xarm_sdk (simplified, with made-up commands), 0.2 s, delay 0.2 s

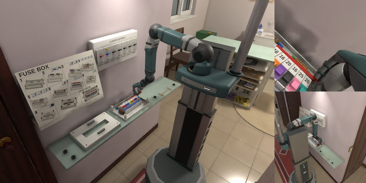R 46 -479 71, -2 -4 -100, 2 -100 4, 5, tips 15 35 124, 21 55 125, 4 55 125. Base. Camera 991 336 936, -63 -54 -56, -66 75 3
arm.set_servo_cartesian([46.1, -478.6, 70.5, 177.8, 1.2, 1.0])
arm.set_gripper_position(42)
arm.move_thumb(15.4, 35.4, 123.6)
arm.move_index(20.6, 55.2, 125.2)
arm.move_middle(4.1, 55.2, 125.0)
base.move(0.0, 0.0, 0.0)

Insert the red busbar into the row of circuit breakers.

arm.set_servo_cartesian([47.9, -478.2, 62.4, 175.7, 0.4, -0.2])
arm.set_gripper_position(0)
arm.move_thumb(16.0, 43.9, 120.8)
arm.move_index(21.0, 49.9, 122.9)
arm.move_middle(4.4, 52.5, 123.3)
base.move(0.1, 0.0, 0.0)
